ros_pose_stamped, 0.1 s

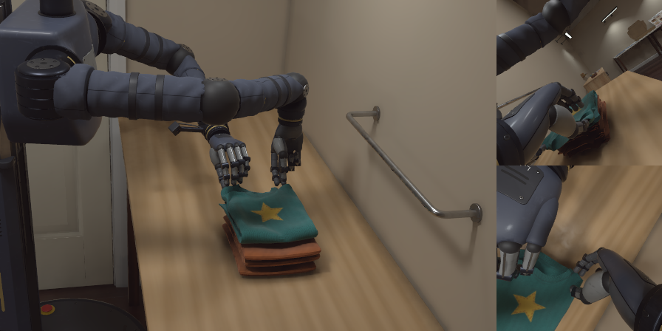R 574 -43 110, 5 -67 -74, -6 74 -67, 26, tips 15 26 124, 24 67 125, 7 67 125, -10 40 66, -21 39 59. L 440 -77 112, 18 -65 -74, -21 71 -67, 26, tips 15 -26 124, 21 -67 125, 4 -68 125, -12 -68 122, -27 -70 109. Camera 378 -1441 864, 7 89 -46, 100 -4 7
right_pose: {position: {x: 0.5745, y: -0.0429, z: 0.1102}, orientation: {x: -0.039, y: 0.932, z: -0.359, w: 0.014}}
right_gripper: {position: 0.0260}
right_thumb: {thumb_x: 0.0152, thumb_y: 0.0262, thumb_z: 0.1241}
right_index: {index_x: 0.0237, index_y: 0.0674, index_z: 0.1252}
right_middle: {middle_x: 0.0068, middle_y: 0.0670, middle_z: 0.1253}
right_ring: {ring_x: -0.0100, ring_y: 0.0401, ring_z: 0.0660}
right_little: {little_x: -0.0215, little_y: 0.0390, little_z: 0.0593}
left_pose: {position: {x: 0.4395, y: -0.0771, z: 0.1117}, orientation: {x: -0.132, y: 0.923, z: -0.359, w: 0.049}}
left_gripper: {position: 0.0263}
left_thumb: {thumb_x: 0.0150, thumb_y: -0.0263, thumb_z: 0.1243}
left_index: {index_x: 0.0209, index_y: -0.0673, index_z: 0.1253}
left_middle: {middle_x: 0.0038, middle_y: -0.0679, middle_z: 0.1250}
left_ring: {ring_x: -0.0122, ring_y: -0.0682, ring_z: 0.1216}
left_little: {little_x: -0.0271, little_y: -0.0702, little_z: 0.1089}

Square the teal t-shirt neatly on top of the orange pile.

right_pose: {position: {x: 0.5735, y: -0.0375, z: 0.1100}, orientation: {x: -0.039, y: 0.932, z: -0.359, w: 0.014}}
right_gripper: {position: 0.0259}
right_thumb: {thumb_x: 0.0152, thumb_y: 0.0263, thumb_z: 0.1241}
right_index: {index_x: 0.0236, index_y: 0.0680, index_z: 0.1250}
right_middle: {middle_x: 0.0067, middle_y: 0.0669, middle_z: 0.1253}
right_ring: {ring_x: -0.0099, ring_y: 0.0404, ring_z: 0.0659}
right_little: {little_x: -0.0210, little_y: 0.0391, little_z: 0.0591}
left_pose: {position: {x: 0.4382, y: -0.0725, z: 0.1114}, orientation: {x: -0.132, y: 0.923, z: -0.359, w: 0.048}}
left_gripper: {position: 0.0264}
left_thumb: {thumb_x: 0.0149, thumb_y: -0.0263, thumb_z: 0.1244}
left_index: {index_x: 0.0209, index_y: -0.0681, index_z: 0.1254}
left_middle: {middle_x: 0.0041, middle_y: -0.0679, middle_z: 0.1254}
left_ring: {ring_x: -0.0121, ring_y: -0.0683, ring_z: 0.1216}
